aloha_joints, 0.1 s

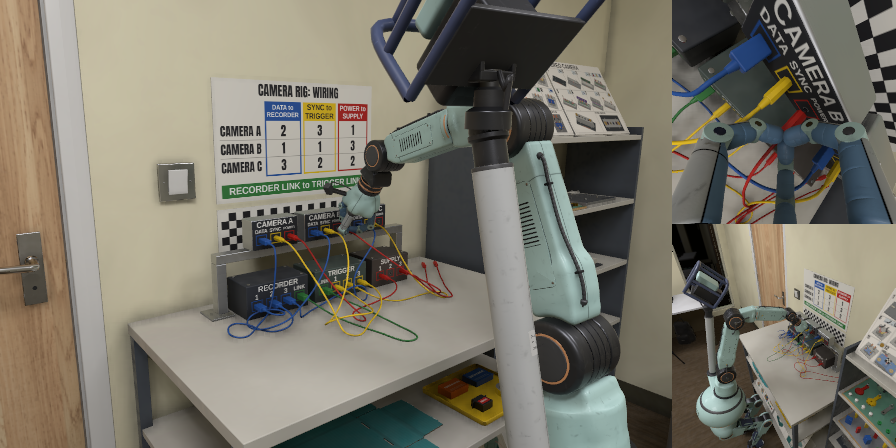R joints 5 2 92 2 36 59, 591 -42 1021, 60 -4 -80, 34 -89 30, 2, tips 0 -9 133, 7 4 130, -7 6 134. Torso joints 91. Base. Camera -402 773 1296, 77 -61 -20, -62 -79 0
[0.080, 0.031, 1.612, 0.033, 0.636, 1.028, 0.02, 0.000, -0.009, 0.133, 0.007, 0.004, 0.130, -0.007, 0.006, 0.134, 0.091, 0.000, 0.000, 0.000]

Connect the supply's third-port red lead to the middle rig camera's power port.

[0.079, 0.043, 1.593, 0.030, 0.642, 1.032, 0.00, 0.000, -0.004, 0.130, 0.005, 0.003, 0.129, -0.001, 0.000, 0.128, 0.091, 0.000, 0.000, 0.000]
